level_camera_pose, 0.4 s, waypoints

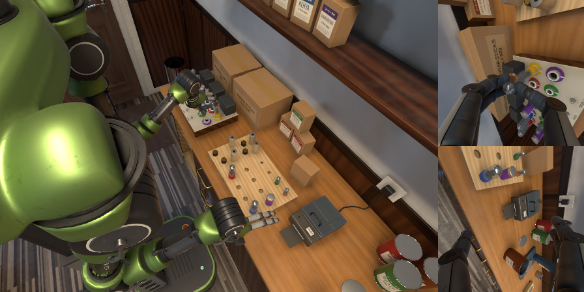R 106 789 240, 64 73 24, 69 -68 26, 126, tips 0 -75 146, 12 74 147, -12 74 147. L -46 780 813, 58 68 45, -70 70 -15, 9, tips 0 14 144, 12 -10 146, -12 -13 145. Base. Camera 996, -2 81 59, 100 2 0
R527697310564573524569432526126t500500500i500500500m500500500 L488695453558568545430570485009t500500500i500500500m500500500 B500500500

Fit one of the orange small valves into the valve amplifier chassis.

L478689470548573548414550509000t500474486i500525486m500522489
